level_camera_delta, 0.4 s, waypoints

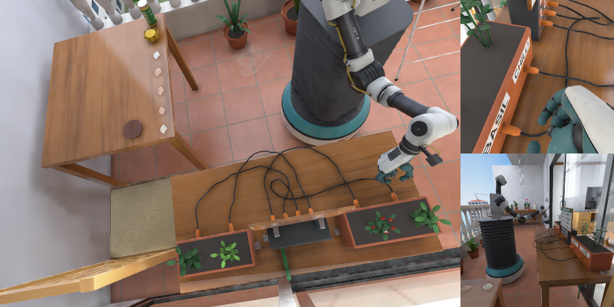R 411 920 190, 36 81 -46, -93 36 -10, 12, tips 18 28 106, 17 66 108, 7 43 74, -10 40 66, -21 39 60. Base. Camera 1020, -16 93 33, 99 17 0

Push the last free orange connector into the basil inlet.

R495462553500500500501t500500500i500500500m500500500r500500500l500500500 B500500500
